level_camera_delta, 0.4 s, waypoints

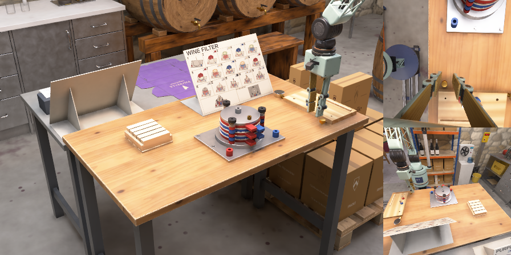R 492 832 1647, -2 100 -1, -47 0 88, 38. Camera 899, -1 48 88, 100 2 0

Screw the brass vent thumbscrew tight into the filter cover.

R539517515501493498500
